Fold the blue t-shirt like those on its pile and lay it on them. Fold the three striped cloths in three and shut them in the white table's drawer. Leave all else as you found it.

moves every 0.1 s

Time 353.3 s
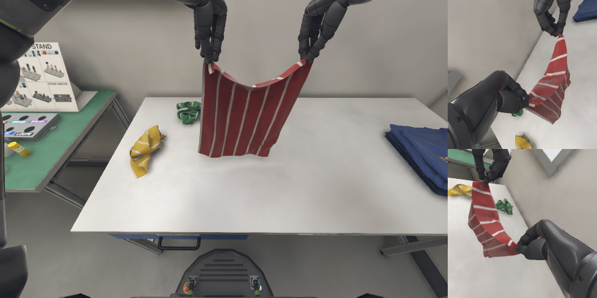C550 R548537349500600500442500582000t517544624i519556625m505551626r488547622l472549609e613517278 L492537349500600500443500418000t514463625i521450626m504452626r487453622l472451609e412522301 E500547

hold
hold
hold
hold
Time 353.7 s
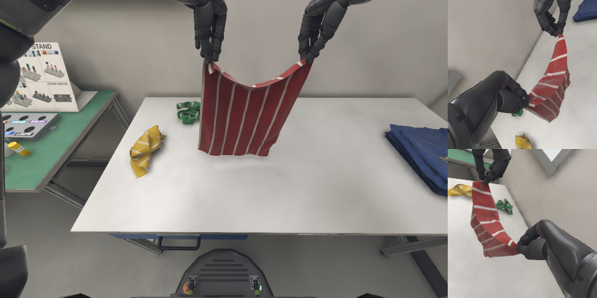C550 R548537349500600500442500582000t517544624i519556625m505551626r488547622l472549609e613517278 L492537349500600500443500418000t514463625i521450626m504452626r487453622l472451609e412522301 E500547

hold
hold
hold
hold
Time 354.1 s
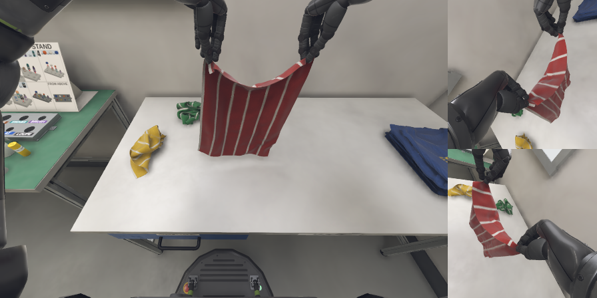C550 R548537349500600500442500582000t517544624i519556625m505551626r488547622l472549609e613517278 L492537349500600500443500418000t514463625i521450626m504452626r487453622l472451609e412522301 E500547

hold
hold
hold
R499498501 L498498501
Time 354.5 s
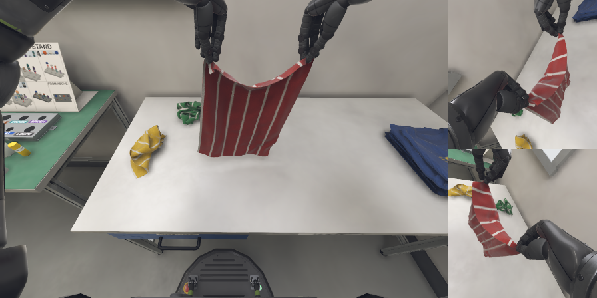C550 R548537349500600500442500582000t517544624i519556625m505551626r488547622l472549609e613517278 L492537349500600500443500418000t514463625i521450626m504452626r487453622l472451609e412522301 E500547

R499497504 L496498504
R499496507 L494497507
R500496509 L493497510
R500496510 L493496511
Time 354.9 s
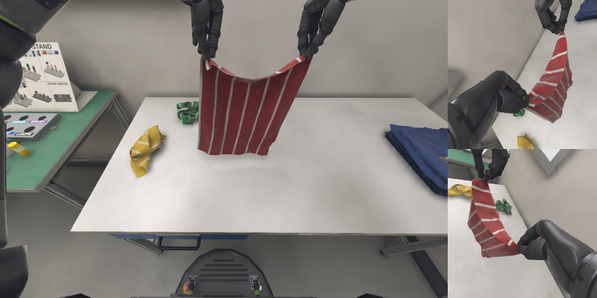C550 R548536353500600500442500582000t517544624i519556625m505551626r488547622l472549609e611517280 L490536353500600500443500418000t514463625i521450626m504452626r487453622l472451609e413523301 E500547

R499496510 L493496510
R499496510 L493495510
R500496510 L492496509
R500496508 L494497507
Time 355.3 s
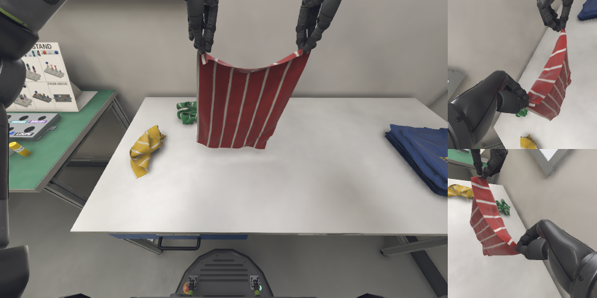C550 R548535358500600500442500582000t517544624i519556625m505551626r488547622l472549609e608516282 L488535357500600500443500418000t514463625i521450626m504452626r487453622l472451609e414523302 E500547

R500497505 L495497505
R499497502 L497497503
R499498500 Le500498499
hold
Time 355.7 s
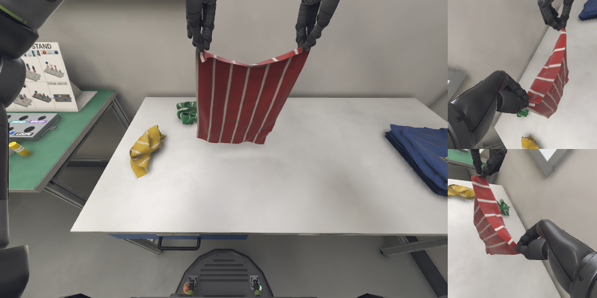C550 R548535359500600500442500582000t517544624i519556625m505551626r488547622l472549609e607516283 L487534359500600500443500418000t514463625i521450626m504452626r487453622l472451609e414523302 E500547

hold
hold
B500498500
B500491500
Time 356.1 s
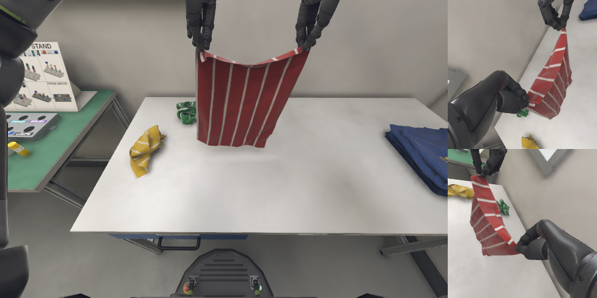C550 R548535359500600500442500582000t517544624i519556625m505551626r488547622l472549609e607516283 L487534359501600500443500418000t514463625i521450626m504452626r487453622l472451609e414522301 E500547

B501480500
B501470501
B501461501
B501454500
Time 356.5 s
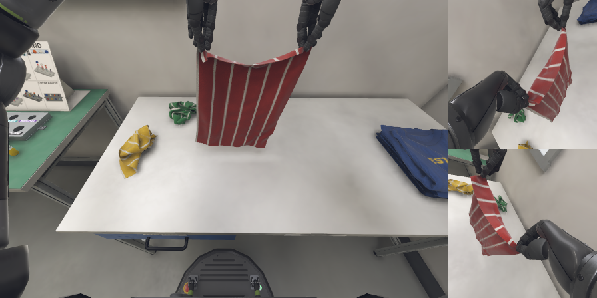C550 R549535359500600500442500582000t517544624i519556625m505551626r488547622l472549609e605516283 L488535359501600500443500418000t514463625i521450626m504452626r487453622l472451609e413522301 E500547

B502447500
B502443501
B502440501
B502439501
